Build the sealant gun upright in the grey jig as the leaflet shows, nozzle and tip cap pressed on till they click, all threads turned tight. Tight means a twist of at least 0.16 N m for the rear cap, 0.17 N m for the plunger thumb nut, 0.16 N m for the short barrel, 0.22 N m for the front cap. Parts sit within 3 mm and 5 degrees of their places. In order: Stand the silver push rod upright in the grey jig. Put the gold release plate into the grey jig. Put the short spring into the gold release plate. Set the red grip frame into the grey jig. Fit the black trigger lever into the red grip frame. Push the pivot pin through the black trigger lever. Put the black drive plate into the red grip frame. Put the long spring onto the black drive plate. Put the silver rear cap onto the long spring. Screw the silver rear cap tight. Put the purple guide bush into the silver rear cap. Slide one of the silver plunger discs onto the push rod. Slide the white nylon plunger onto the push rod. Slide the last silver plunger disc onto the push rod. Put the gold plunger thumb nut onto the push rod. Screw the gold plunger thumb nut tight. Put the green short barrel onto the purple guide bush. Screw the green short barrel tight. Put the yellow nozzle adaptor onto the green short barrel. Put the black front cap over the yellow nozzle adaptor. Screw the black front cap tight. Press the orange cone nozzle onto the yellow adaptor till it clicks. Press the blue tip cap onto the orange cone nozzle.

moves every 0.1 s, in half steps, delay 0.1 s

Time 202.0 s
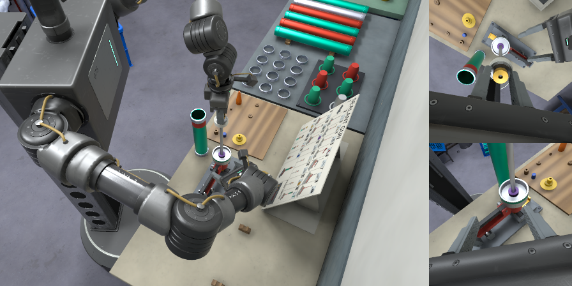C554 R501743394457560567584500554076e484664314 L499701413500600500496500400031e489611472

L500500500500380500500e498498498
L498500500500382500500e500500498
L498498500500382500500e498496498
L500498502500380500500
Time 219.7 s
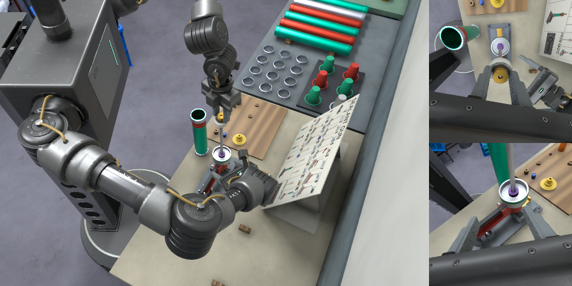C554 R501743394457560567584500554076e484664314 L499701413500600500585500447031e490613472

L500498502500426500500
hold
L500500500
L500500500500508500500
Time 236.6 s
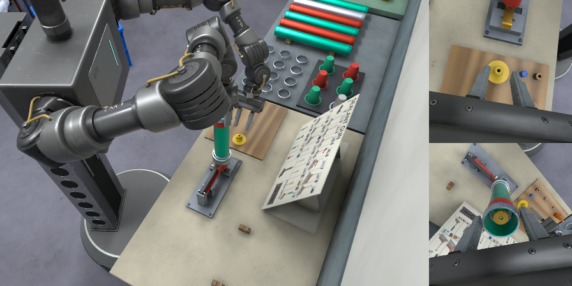C554 R499700413500600500452500588063e488614355 L518762450473582449411500546035e497664520

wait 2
R500500498500452500500
R500500498500402500500e491482504
R500500500500376500500
R498500500500374500500
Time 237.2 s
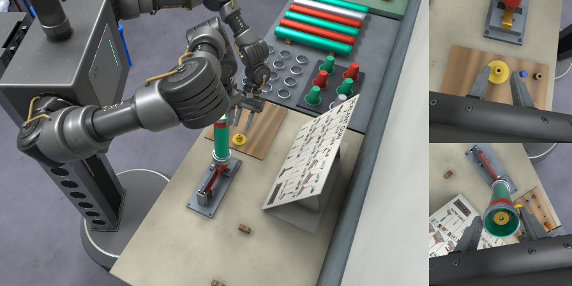C554 R499700413500600500427500569063e487612355 L518762450473582449411500546035e497664520

R498500500500376500500e491480506
R500500500500374500500
R500498500500376500500
R500500500500374500500e487480509
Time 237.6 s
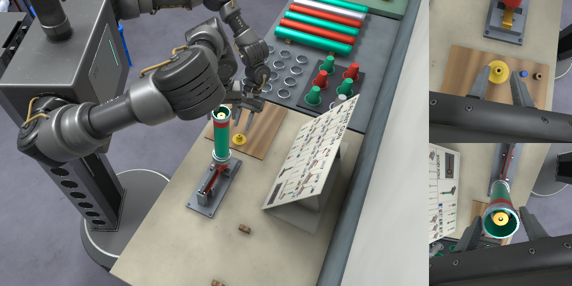C554 R499700413500600500401500488063e485608357 L518762450473582449411500546035e497664520

R500500500500374500500
R500500500500374500500
R500498500500374500500
R500498500502374500500e487478509
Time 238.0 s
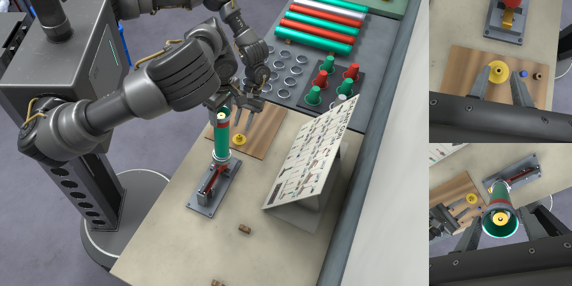C554 R499700413500600499446499416063e483605358 L518762450473582449411500546035e497664520

R500500500502374500500
R500500500500376500500
R498500500500376500500
R500500500500374500500e484480511
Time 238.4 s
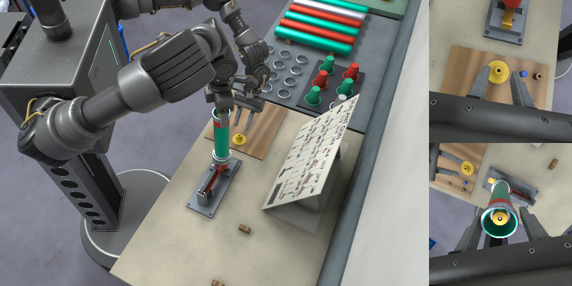C554 R499700413500600500540500408063e480600361 L518762450473582449411500546035e497664520

R500500500502374500500
R500498498500382500486
R500498498500424500500
R500500500500468500500
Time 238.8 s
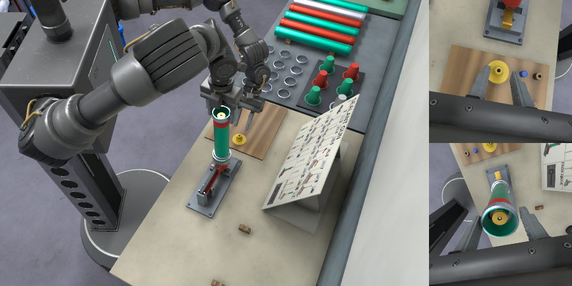C554 R499700413500600500595500467063e477597362 L518762450473582449411500546035e497664520

hold
hold
hold
R500500500500508500500
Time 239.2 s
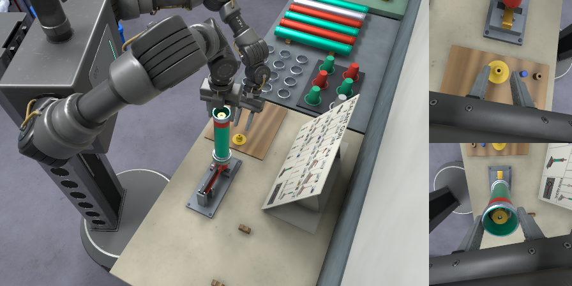C554 R499700413500600500596500474056e477597362 L518762450473582449411500546035e497664520

R500500500500548500504e504502497
R500500500500594500500
R500500500500620500500
R500500500500626500500e512518489
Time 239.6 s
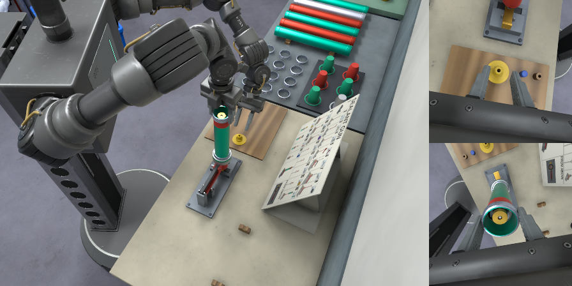C554 R499700413500600500569500428056e479599361 L518762450473582449411500546035e497664520

R500500500500626500500
R500500500500624500500
R500500500500624500500e512518489
R500500500500624500500
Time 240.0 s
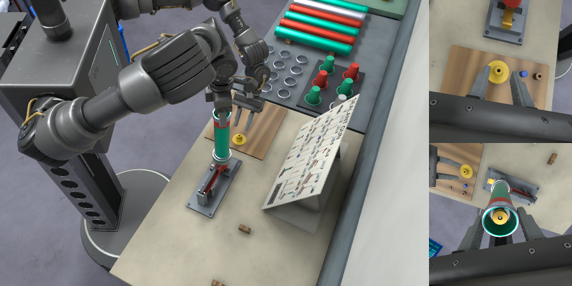C554 R499700413500600500490500401056e482603359 L518762450473582449411500546035e497664520

R500500500500626500500
R500500500500626500500e511518492
R500500498500626500500
R498500498500626500500
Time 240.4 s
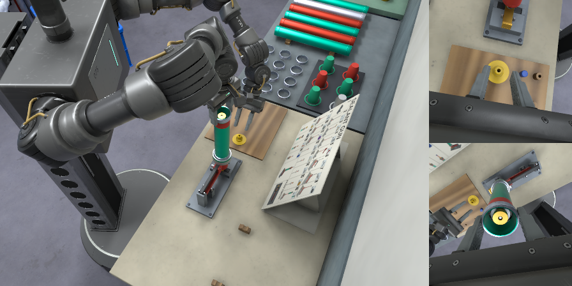C554 R499700413500600499423499436056e483606358 L518762450473582449411500546035e497664520

R498500498500626500500e510518490
R500502498500626500500
R500502500500626500500
R500502500500626500500e509518492
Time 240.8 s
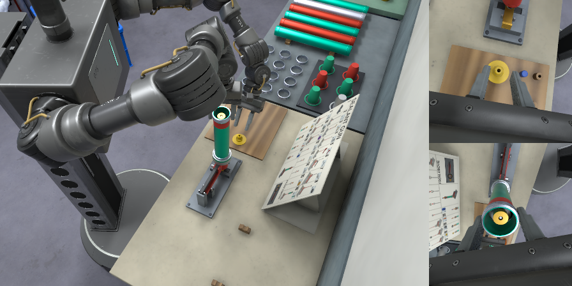C554 R499700413500600499404500529056e486611356 L518762450473582449411500546035e497664520

R500502498500624500500
R500500498500618500510
R500500498500578500507
R500500498500532500500
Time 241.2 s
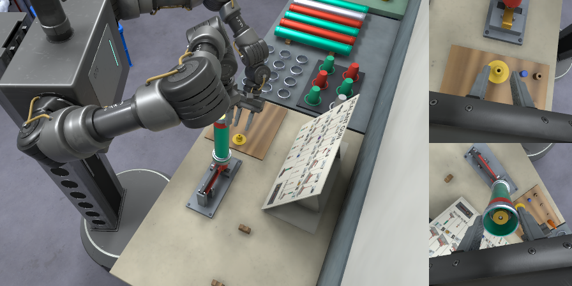C554 R499700413500600500447500585064e487613355 L518762450473582449411500546035e497664520

hold
hold
hold
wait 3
R498500502502450500500e494490501
